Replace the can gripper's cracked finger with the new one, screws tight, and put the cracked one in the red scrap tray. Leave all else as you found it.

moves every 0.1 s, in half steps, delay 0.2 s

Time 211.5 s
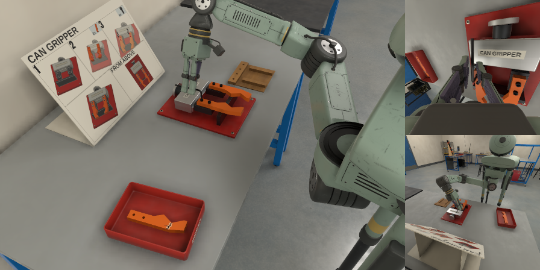C545 R488652454477583449545556569016e579626445

R497502505448502520500
R498500504463502513500
R501500503479502507484
R500500500489500504500
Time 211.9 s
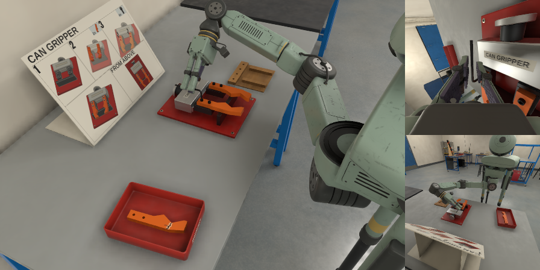C545 R487652456465554424536583542016e577640446

hold
hold
hold
hold
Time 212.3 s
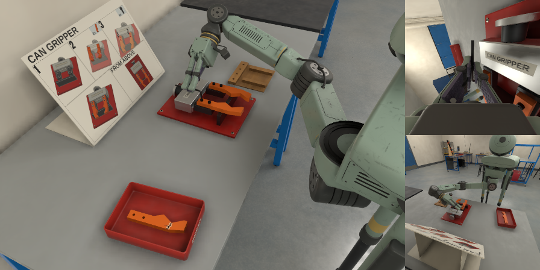C545 R487652455464550421534586538005e576642446

hold
hold
hold
hold
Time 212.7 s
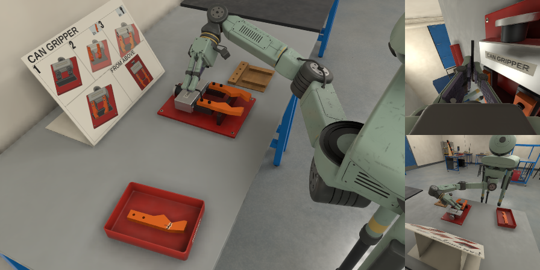C545 R487652455464550421535586538004e576642446

R500490500
R500478500e502480501
R502456501502500501500
R509446504506498505500
R529456518524492520500
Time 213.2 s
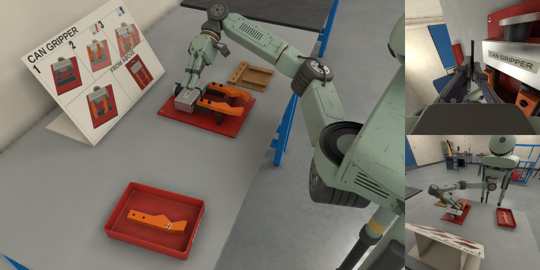C545 R488647456464550422534586539004e576639446

R553480532540486533500e549484495
R565498540549482537500e564492491
R566504543553478537500e563502488
R564508542555476533500e559502488
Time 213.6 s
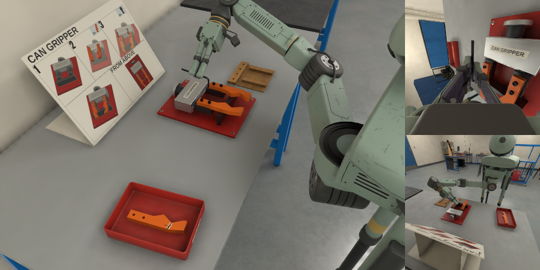C545 R497641461459561433513577562004e585635445

R566508543556474531500e561506485
R568506544558472528500e565496480
R564506542557470525500e567484477
R566506543558468521500e566490474
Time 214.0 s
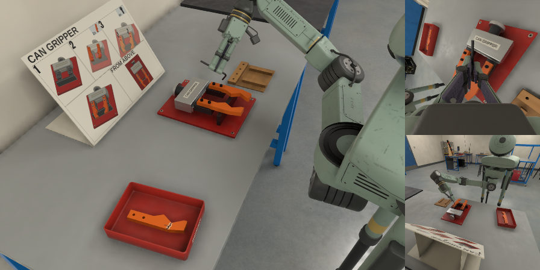C545 R511643470453575453484545588004e598636442

R568508544558468517500e555506478
R566506543558466513500e552510476
R566506543559464511500e553514472
R566506543559464506500e548516474
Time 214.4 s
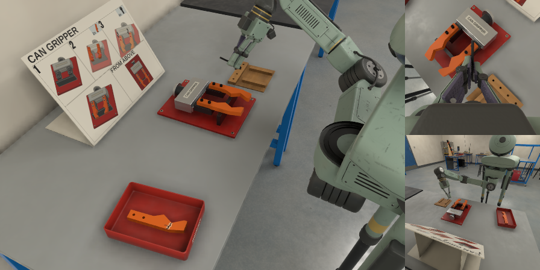C545 R527645481451585479455496589004e610636436

R566506543561464503500e550518471
R566508543558462499500e548518470
R566516543558462495500
R561536540554466493500
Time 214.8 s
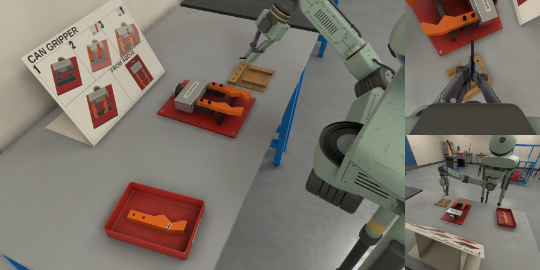C545 R540646489452588501436464568004e621640430

R556562536549470490500
R536578522529480494500e531556468
R514584509512492497500e518552476
R502564501e510538483
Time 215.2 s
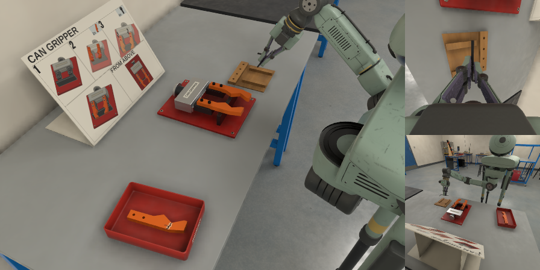C545 R551658496454587520422450538004e629650423

R500540500
R500518500
hold
hold
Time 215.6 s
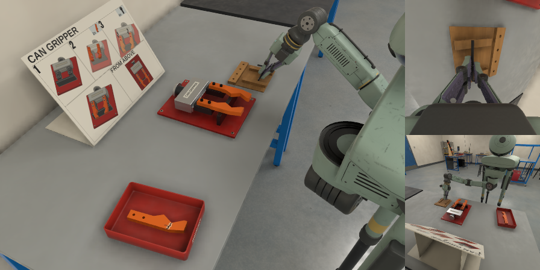C545 R551668496455586522422450537004e630656421

hold
R501502498
R501506498501498498500
R501508498
R501508498
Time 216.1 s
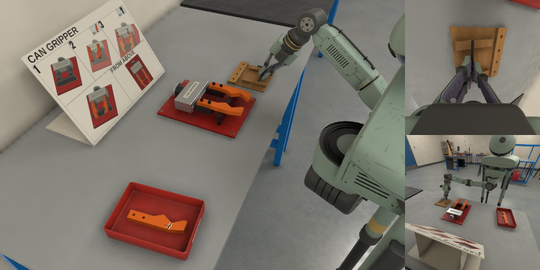C545 R551668496455587522422450537004e630656421

R500506500
R500504500
hold
hold
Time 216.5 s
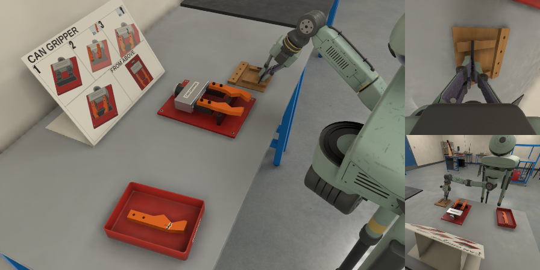C545 R551670496455587521421450536004e630657420

hold
R502500501500500500510
R502500501500500500508
R500500500
hold
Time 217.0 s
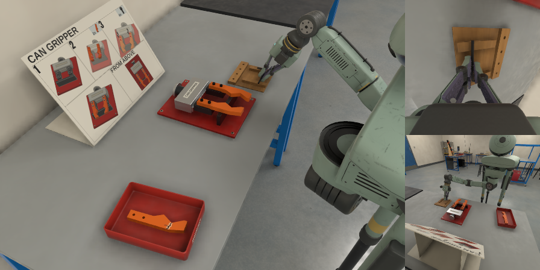C545 R552670496455587522421450536007e630657420

R503496499
R508486497
R517468493500500500504
R527446486
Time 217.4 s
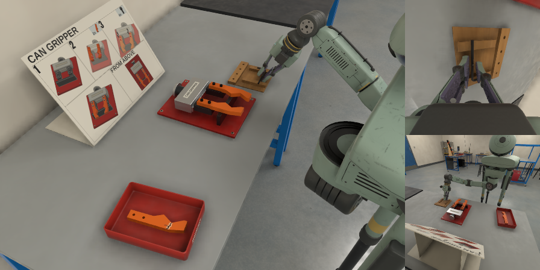C545 R552669496455587521421450536014e630657420

R535430483500500500516e518462491
R540426482e518456491
R543424481500500500522e519456487
R540426482
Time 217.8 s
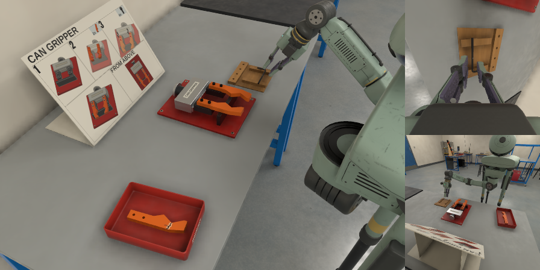C545 R558657493455587522421450536024e634650418

R537428482500500500519
R535432483
R531442486498500499513e511462492
R522462491
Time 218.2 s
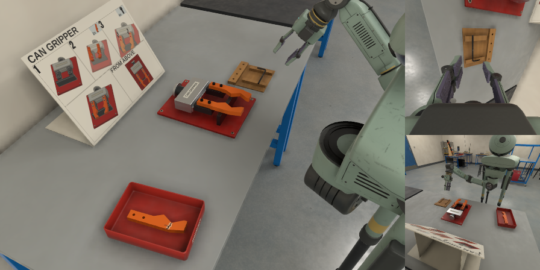C545 R567641489455587522421450537050e636642416

R512478494e511472487
R504492497
hold
hold
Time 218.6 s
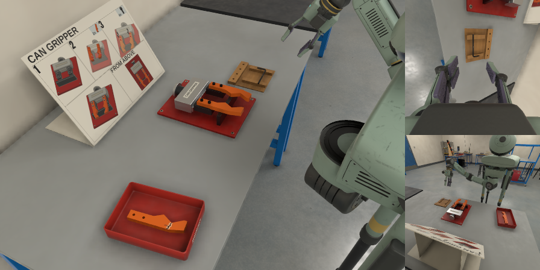C545 R571634487455587522421451537060e638636414

hold
hold
hold
hold
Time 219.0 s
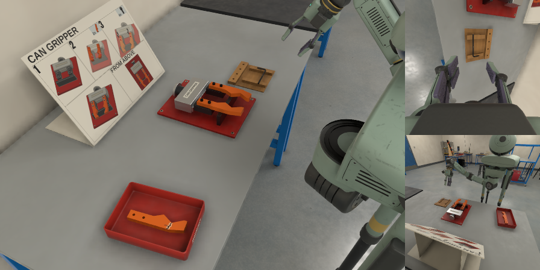C545 R571634487455587521421451537060e638636414

hold
hold
hold
hold
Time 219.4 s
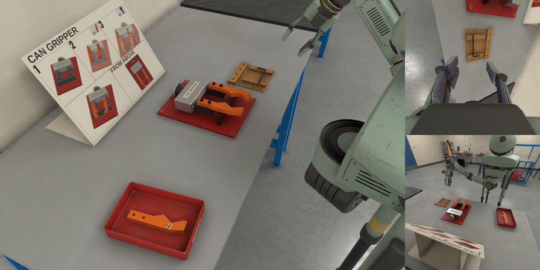C545 R571634487455587521421451537060e638636414

hold
hold
hold
hold
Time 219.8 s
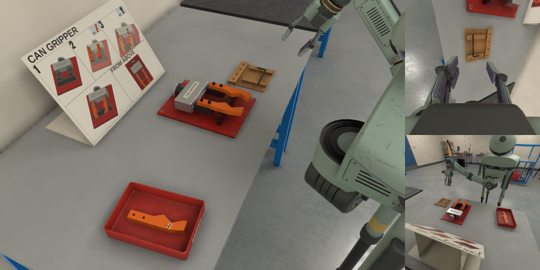C545 R571634487455587521421451537060e638636414

done
